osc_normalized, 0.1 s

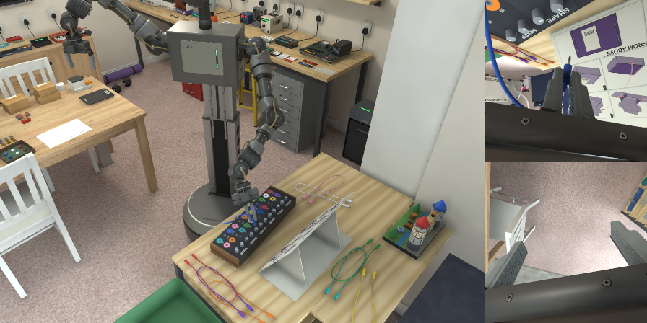R 371 -512 1388, 0 0 -100, 0 100 0, 110. L 760 397 966, 59 43 -68, -37 89 25, 10. Base. Camera 1812 629 2115, -76 -20 -62, -24 97 -2

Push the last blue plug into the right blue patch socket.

[0.000, 0.000, 0.000, 0.000, 0.000, 0.000, -1.00, -0.030, -0.138, -0.034, -0.096, -0.051, 0.094, 1.00, 0.000, 0.000, 0.000]
